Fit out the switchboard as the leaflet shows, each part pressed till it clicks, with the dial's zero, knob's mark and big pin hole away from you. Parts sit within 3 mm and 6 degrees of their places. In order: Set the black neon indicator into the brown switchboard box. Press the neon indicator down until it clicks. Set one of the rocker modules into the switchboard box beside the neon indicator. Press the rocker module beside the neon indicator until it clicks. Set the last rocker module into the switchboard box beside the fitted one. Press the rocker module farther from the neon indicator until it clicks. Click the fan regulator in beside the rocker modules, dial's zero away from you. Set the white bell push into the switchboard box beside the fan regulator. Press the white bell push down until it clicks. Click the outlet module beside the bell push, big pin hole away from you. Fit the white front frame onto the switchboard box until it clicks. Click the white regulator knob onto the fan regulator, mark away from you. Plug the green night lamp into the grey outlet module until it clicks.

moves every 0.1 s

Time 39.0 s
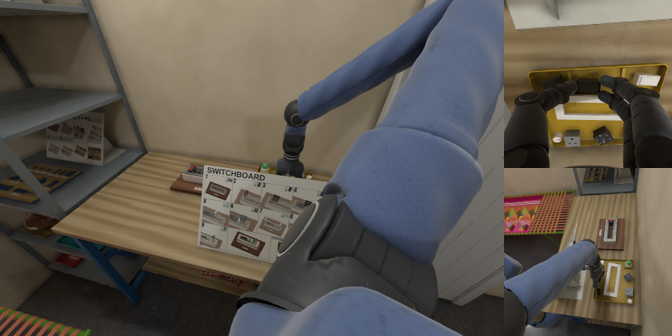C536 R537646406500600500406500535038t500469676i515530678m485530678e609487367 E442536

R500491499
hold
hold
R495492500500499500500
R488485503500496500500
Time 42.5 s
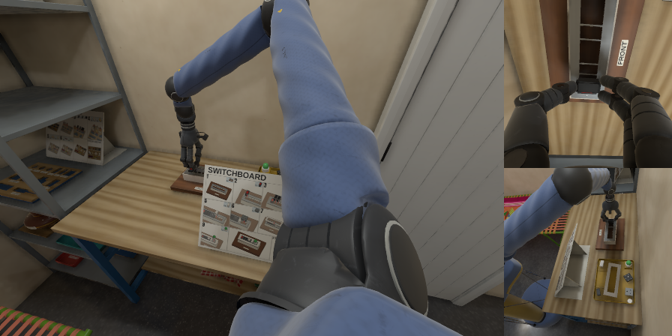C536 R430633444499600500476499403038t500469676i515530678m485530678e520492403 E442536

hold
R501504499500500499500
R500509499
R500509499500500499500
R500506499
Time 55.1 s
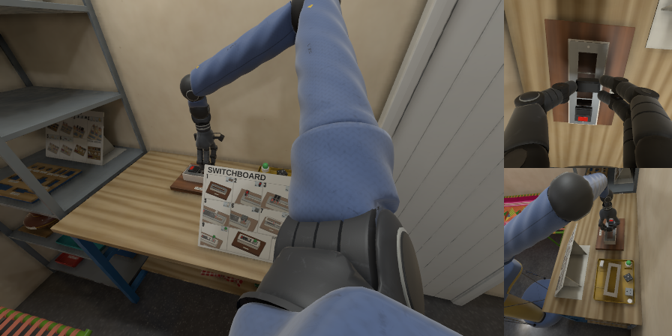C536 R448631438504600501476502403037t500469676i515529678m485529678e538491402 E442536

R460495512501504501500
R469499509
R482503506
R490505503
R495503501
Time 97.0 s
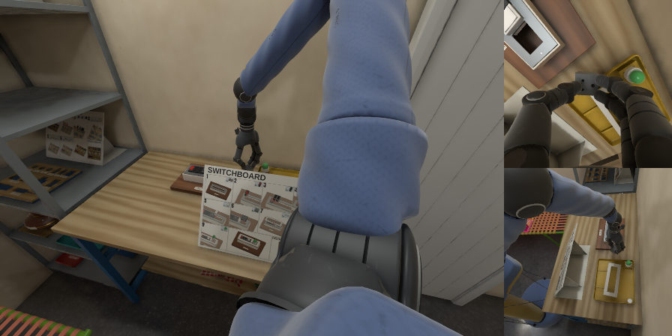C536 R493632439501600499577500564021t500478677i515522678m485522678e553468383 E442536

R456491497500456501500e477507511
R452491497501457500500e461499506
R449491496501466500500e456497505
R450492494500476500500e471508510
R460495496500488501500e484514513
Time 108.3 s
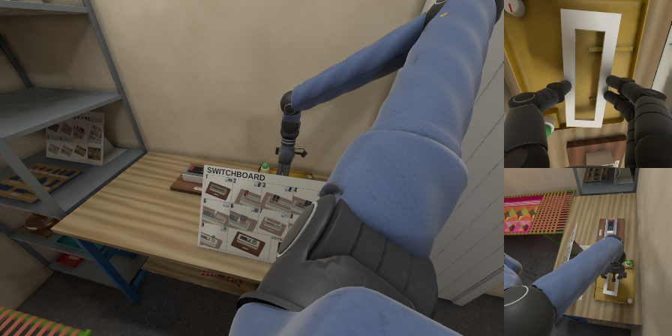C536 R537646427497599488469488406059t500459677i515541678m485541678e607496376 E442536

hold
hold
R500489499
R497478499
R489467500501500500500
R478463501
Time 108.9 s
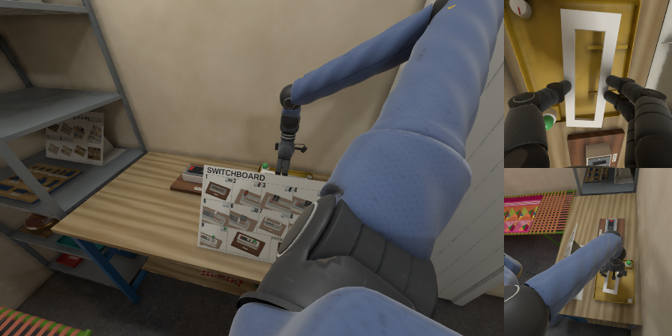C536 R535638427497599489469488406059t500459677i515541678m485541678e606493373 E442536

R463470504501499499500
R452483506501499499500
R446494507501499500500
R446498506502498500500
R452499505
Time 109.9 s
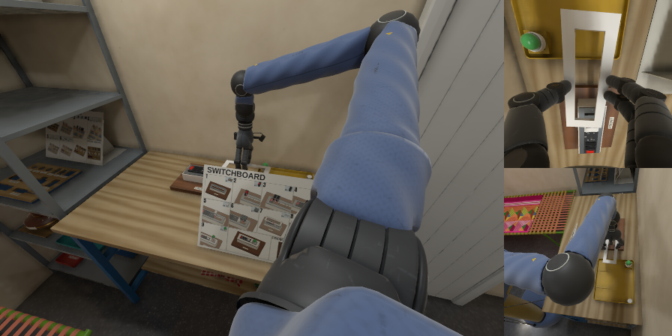C536 R491630434499600494472494404059t500459677i515541678m485541678e585506395 E442536

R468497503502499501500
R467498504502499501500e465482507
R466498504502499501500e456469503
R462497504502499500500e451471503
R457497504502499501500e453484506
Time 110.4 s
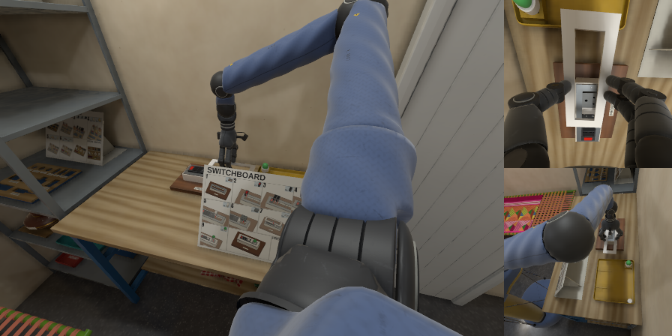C536 R472630436500600497474498403059t500459677i515541678m485541678e563495399 E442536

R453498505
R451499506501499501500
R453500506
R462501504
R475503502
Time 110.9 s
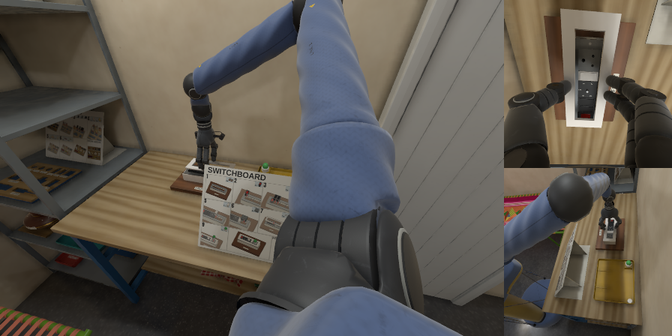C536 R449631440501600499475499403059t500459677i515541678m485541678e538491401 E442536

R485505501
R493505500
R497502500
R499499499
hold
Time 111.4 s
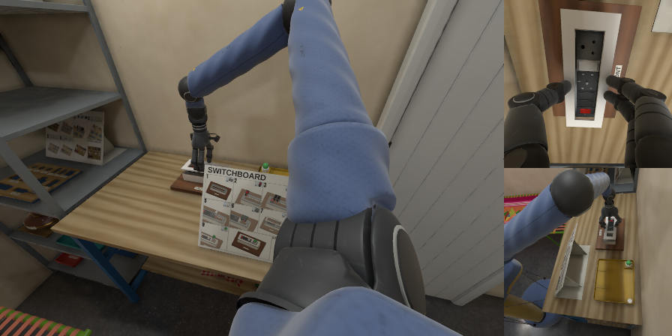C536 R444634440500600499475499403059t500459677i515541678m485541678e533492402 E442536

hold
hold
R500502499
R500507499
R500508498
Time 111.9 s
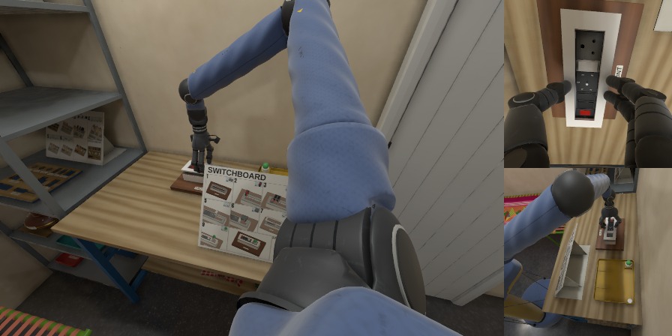C536 R444636441500600499475499403059t500459677i515541678m485541678e533493403 E442536

R501506498
R501505498
R501505498
R500503499
hold
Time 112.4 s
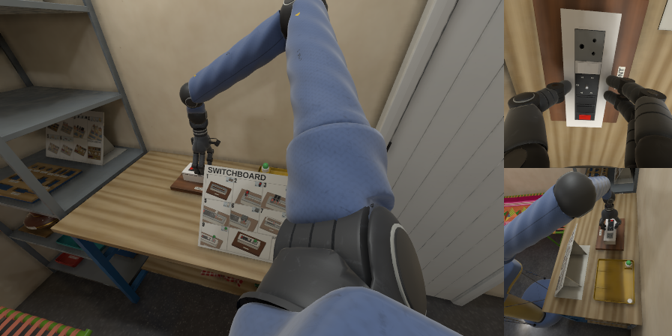C536 R444639440500600499475499403059t500459677i515541679m485541679e532494404 E442536

hold
R501502499
R501506499
R501509499
R501511499
R501511499500500500500
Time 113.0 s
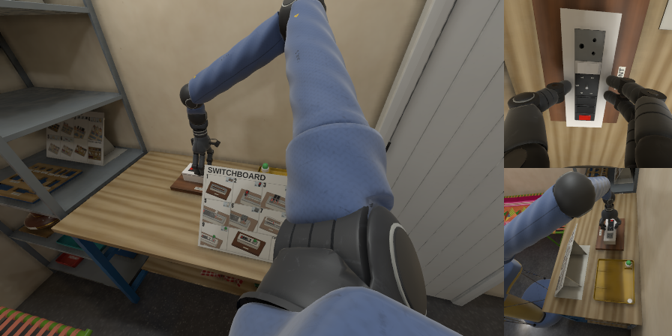C536 R443640441500600499476499403059t500459677i515541678m485541678e531495405 E442536

hold
hold
R501505499
R501500499
R501497498
R501495498
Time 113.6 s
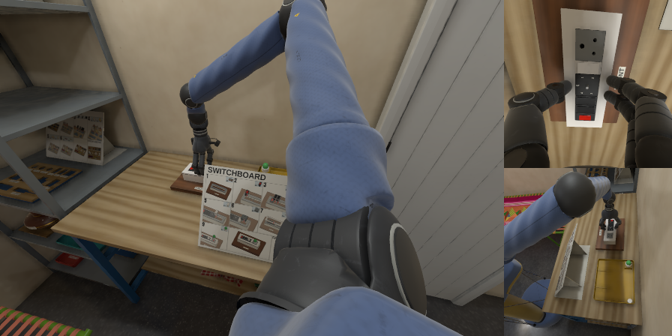C536 R444639441500600499475499403059t500460676i515541678m485541679e531495404 E442536

R501494498
hold
hold
Rt500515497i500488498m500488498
Rt500507498i500494498m500494498
Rt500498500i500501499m500501499
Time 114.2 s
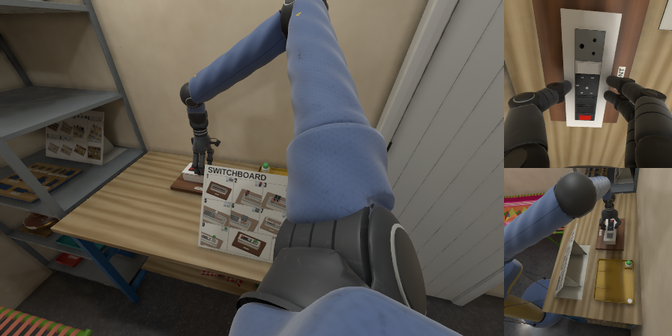C536 R444639440500600499475499403059t500460677i515541679m485541679e532494403 E442536

Rt500495500i500503499m500503499
Rt500494500i500504500m500504500
Rt500496500i500503500
Rm500501500
hold
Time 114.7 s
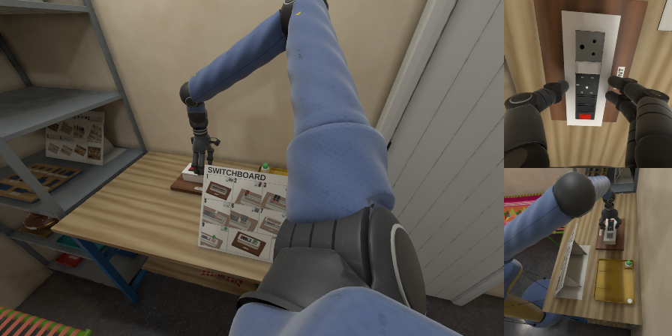C536 R444638440500600499475499403067t500454676i515544678m485544678e532494404 E442536

hold
hold
hold
R503491499
R509483499t500504500i500496500m500496500
R523480499500503500500t500512500i500488500m500488500
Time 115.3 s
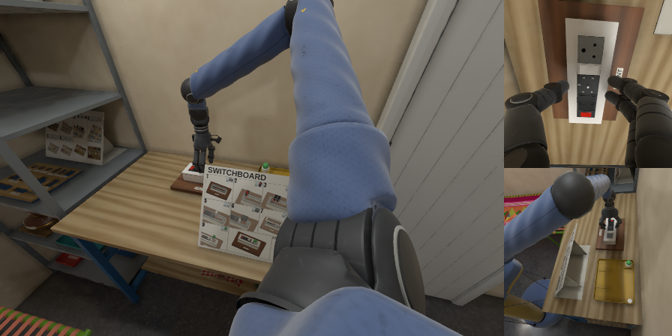C536 R447634440500600499475499403063t500456677i515542678m485542678e535492403 E442536

R538483499500506500500t500512500
R549489499500508500500t500512500i500488500m500488500
R553495500500509500500t500501500i500499500m500499500
R552498500500510499500t500508498i500494499m500494499
R549499500500511499500t500503500i500497500m500497500
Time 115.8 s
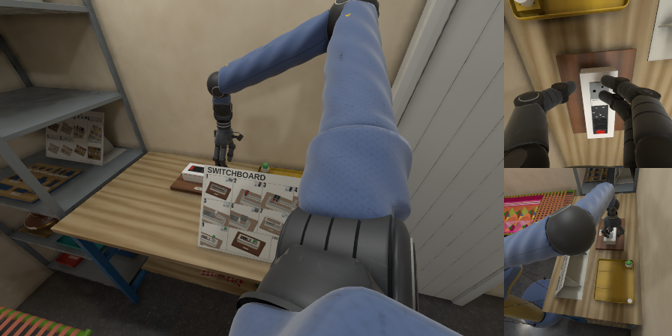C536 R471631441498600500460499408037t500470676i515530678m485530678e561496400 E442536

R546499499500511499500t500504500i500496500m500496500
R546499499500511498500t500499500i500500501m500500501e529496488
R546499499500511498500t500511497i500492498m500492498e513473481
R549497500500513498500t500501500i500499500m500499500e507460475
R554498499500514499500t500510498i500492498m500492498e516472476
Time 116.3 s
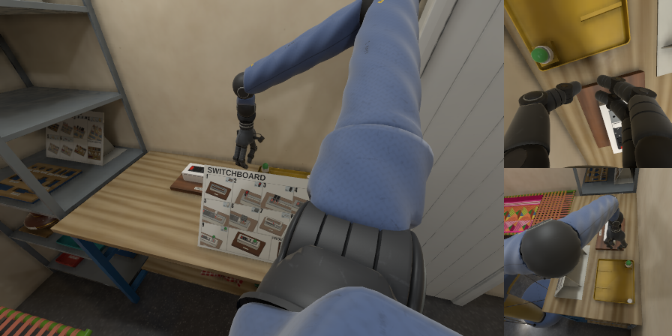C536 R497631441500600500441499419026t500476675i515525677m485524677e576490391 E442536

R556497500500514500500t500496502i500501501m500502501e528487478
R556499501500514500500
R555499500500514499500m500503501
R553498500500513499500
R553498500500513499500
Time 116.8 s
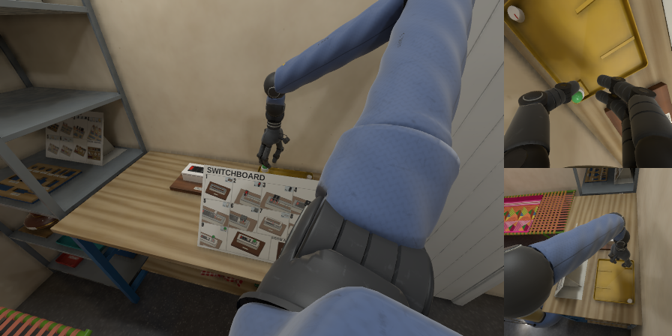C536 R525631442499600500423499437029t500473677i515525678m485525678e592484378 E442536

R554498500500512499500e519493481
R555498500500512499500e517493482
R554498500500511499500e516494483
R554499500500509499500
R553503499501507499500
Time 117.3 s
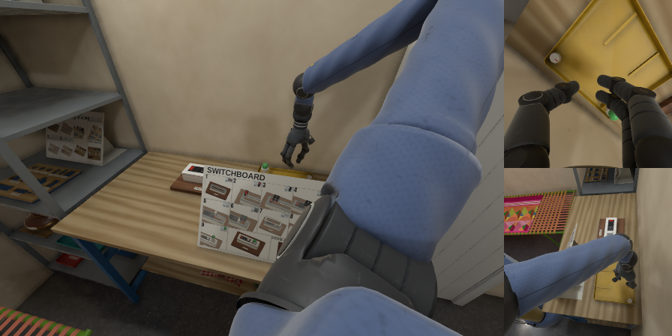C536 R554631442499600500412499453029t500473677i515525678m485525678e602480367 E442536

R549511499501504499500
R540519500500502499500
R525523500
R512522499
R504517499
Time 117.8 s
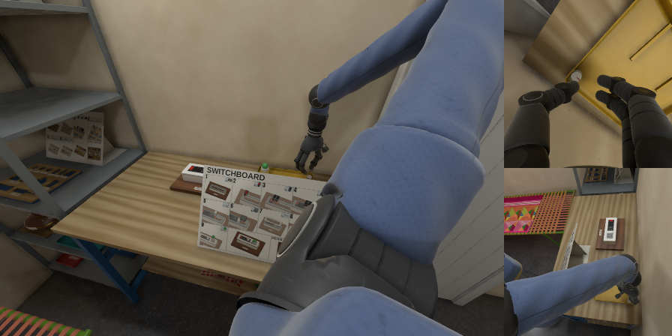C536 R569642442500600499410500455029t500473677i515525678m485525678e607483366 E442536

R501510499501500500500
R500503498
hold
hold
hold
hold
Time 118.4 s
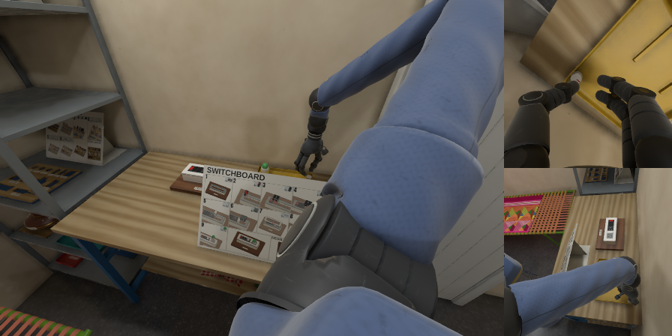C536 R569644442500600500410500455029t500473677i515525678m485525678e607485367 E442536

R500505499
R500512499
R500516499
R500515499
R500512498
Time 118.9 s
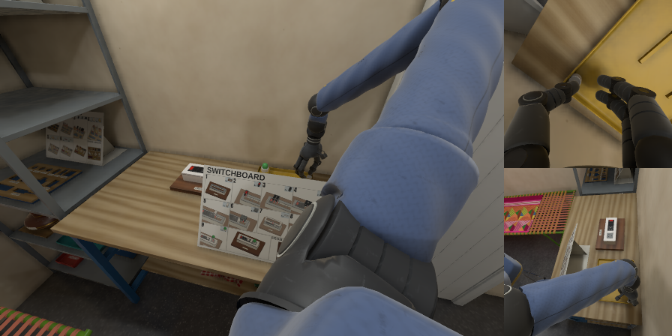C536 R569650443500600500410500455029t500473677i515525678m485525678e607489369 E442536

R500508498
R500503498
R499501498
R496501498
R492501497
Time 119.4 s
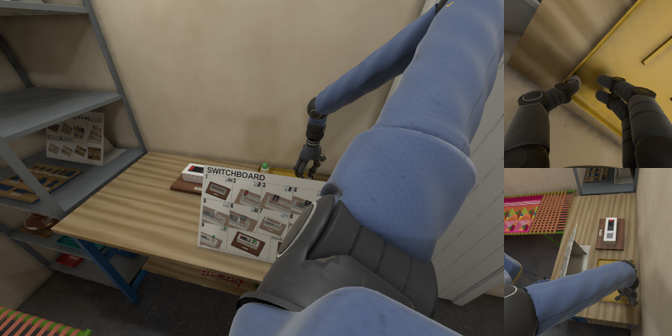C536 R569653443500600500410501455030t500473676i515525678m485525678e607490371 E442536

R490501496
R489501496
R489501496
R489501496
R489501496
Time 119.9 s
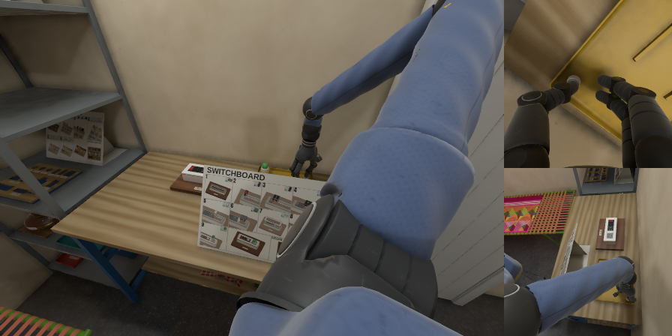C536 R564653441501600501410501455031t500472677i515525678m485525678e607491372 E442536

R490501496t500502500
R493501497
R496500498
R498498498
R499495498t500502500
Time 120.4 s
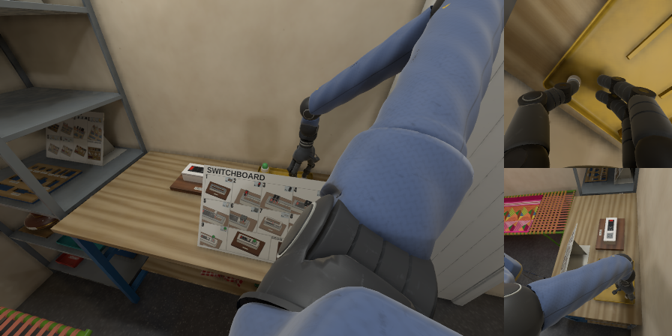C536 R561652441501600500411501455030t500473677i515525678m485525678e606491372 E442536

R502493499
R504491501t500499500
R508493503t500499500
R511496505
R512498505
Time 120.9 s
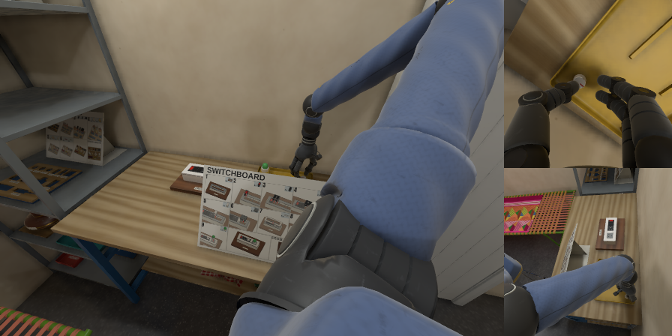C536 R564650442500600500410500455029t500473677i515525678m485525678e607490371 E442536

R511499505
R509498503
R506498501
R503498500
hold
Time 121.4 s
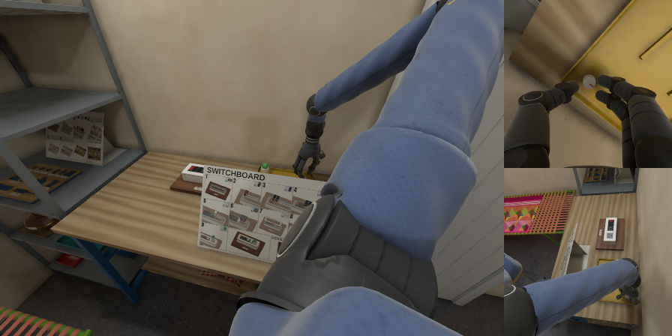C536 R568650444500600500410500455029t500473677i515525678m485525678e607489370 E442536

hold
R501505499
R501511499
R500512499
R500509499
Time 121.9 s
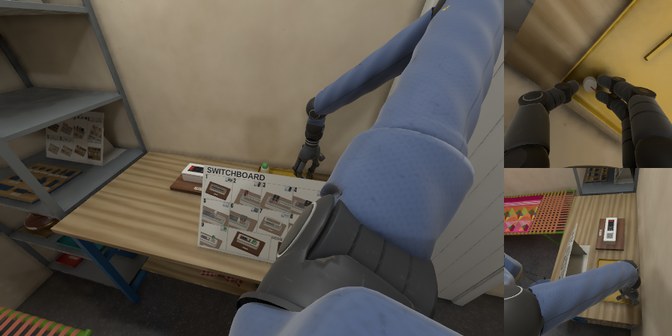C536 R568654444500600500411500455029t500473677i515525678m485525678e607492372 E442536

R500505499
hold
hold
Rt500504500i500496500m500496500
Rt500505500
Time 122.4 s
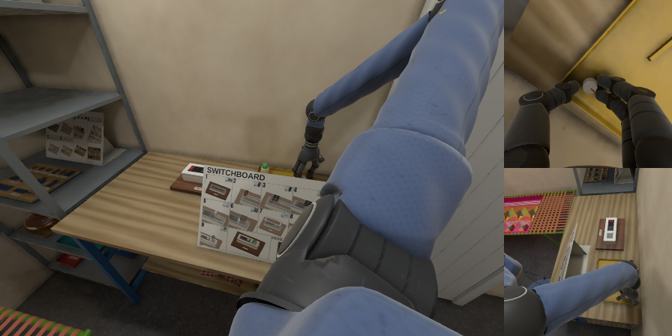C536 R568656444500600500411500455026t500475677i515524678m485524678e607493373 E442536

Rt500505500i500495500m500496500
Rt500505500i500495500m500496500
Rt500504500i500495500m500496500
Rt500503499i500498500m500498500
Rt500511495i500493497m500493497
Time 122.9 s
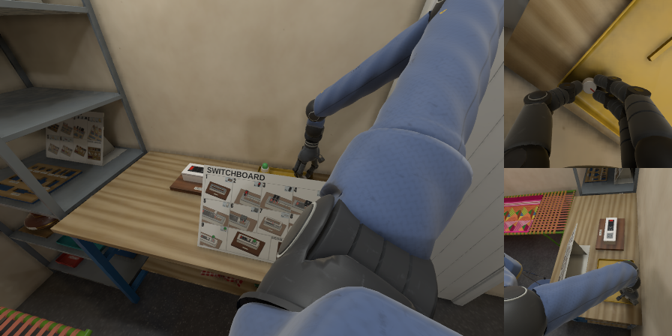C536 R568656444500600500411500455017t500480677i515519678m485520678e607493373 E442536

Rt500518492i500487495m500487495
Rt500518492i500486494
R500498499i500485494m500487495
R500497499t500517493m500487495
R500494499
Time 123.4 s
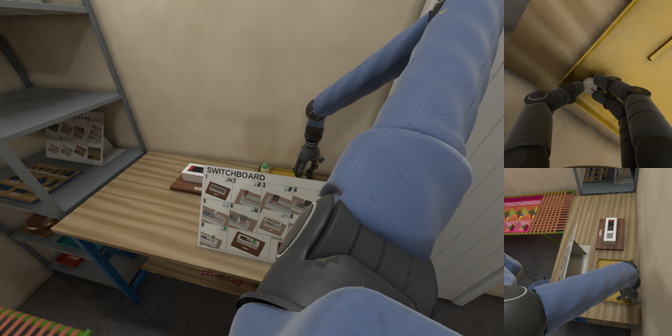C536 R568655444500600500411500455013t500483675i515518677m485518677e607493373 E442536

R500490498
R500486498
R500484498
R500484499
R500485499
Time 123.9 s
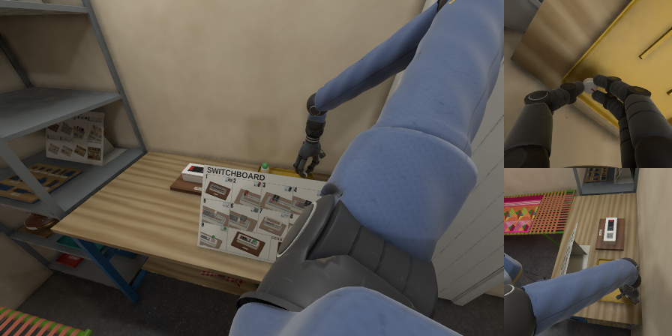C536 R568649444500600500410500455013t500483675i515518678m485518677e607489370 E442536

hold
R500496499
hold
hold
R492497498500502500500
